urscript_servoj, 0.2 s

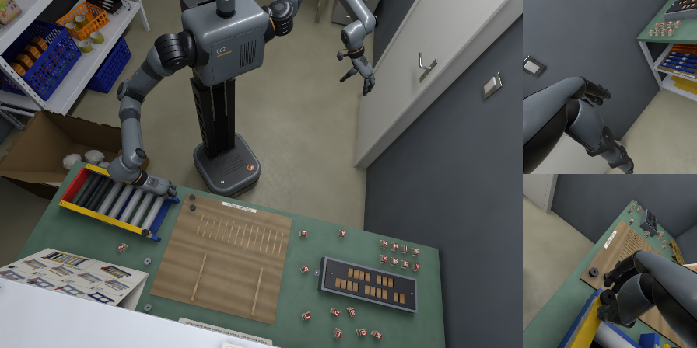R joints -26 37 29 114 77 -82 -57, 344 -468 109, -1 1 -100, 71 71 0, 33, tips 17 22 124, 26 71 124, 6 71 124, -13 41 63. L joints 88 138 -97 128 -100 50 -139, 399 442 324, 0 0 -100, -90 -43 0, 96, tips 17 13 122, 29 -106 123, 6 -107 125, -18 -107 121. Torso joints 799. Base. Camera 855 -434 1178, -32 30 -90, 54 84 9
servoj([-0.4583, 0.6431, 0.5069, 1.9917, 1.3480, -1.4310, -1.0011]) # right
rq_move(168) # right
set_thumb([0.017, 0.022, 0.124]) # right
set_index([0.026, 0.071, 0.124]) # right
set_middle([0.006, 0.071, 0.124]) # right
set_ring([-0.013, 0.041, 0.063]) # right
servoj([1.5337, 2.4136, -1.6863, 2.2367, -1.7524, 0.8746, -2.4339]) # left
rq_move(0) # left
set_thumb([0.017, 0.013, 0.122]) # left
set_index([0.029, -0.106, 0.123]) # left
set_middle([0.006, -0.107, 0.125]) # left
set_ring([-0.018, -0.107, 0.121]) # left
set_torso([0.799])
set_base([0.000, 0.000, 0.0000])

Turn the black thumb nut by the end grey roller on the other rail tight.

servoj([-0.5056, 0.6148, 0.5135, 2.0413, 1.3389, -1.4189, -1.0066]) # right
rq_move(167) # right
set_index([0.025, 0.071, 0.124]) # right
set_ring([-0.013, 0.041, 0.066]) # right
servoj([1.5335, 2.4158, -1.6869, 2.2371, -1.7514, 0.8734, -2.4360]) # left
